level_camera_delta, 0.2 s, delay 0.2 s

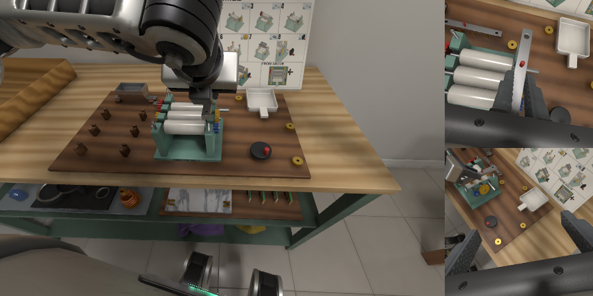R 260 19 249, -52 66 54, 52 -26 81, 110. L -29 204 323, 3 77 64, 100 0 -5, 15. Base. Head 14 50. Camera 1165, 0 77 64, 100 0 0

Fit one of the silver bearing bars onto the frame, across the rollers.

R500500500 L501507498500498500485 B500500500
